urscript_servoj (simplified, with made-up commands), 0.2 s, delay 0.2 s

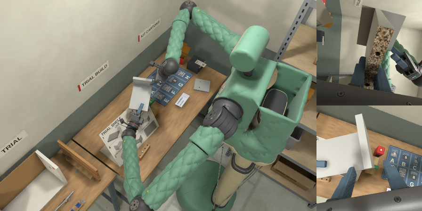R joints 92 28 -93 136 -122 99 82, 571 13 1295, 54 -4 -84, 33 -91 26, 54. L joints 32 63 -66 117 7 41 -47, 575 142 1164, 11 -96 25, -9 24 97, 16. Torso joints 937. Base. Camera 39 1030 2596, 25 -53 -81, -88 -47 4
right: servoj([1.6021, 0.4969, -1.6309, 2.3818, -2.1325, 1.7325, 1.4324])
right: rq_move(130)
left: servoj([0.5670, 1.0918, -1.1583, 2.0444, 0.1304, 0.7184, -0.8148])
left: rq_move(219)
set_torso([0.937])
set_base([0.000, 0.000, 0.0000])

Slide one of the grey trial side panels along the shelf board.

right: servoj([1.6029, 0.4918, -1.6295, 2.3782, -2.1284, 1.7356, 1.4329])
left: servoj([0.5609, 1.0899, -1.1521, 2.0415, 0.1370, 0.7290, -0.8239])
left: rq_move(255)
set_base([0.000, 0.000, -0.0002])
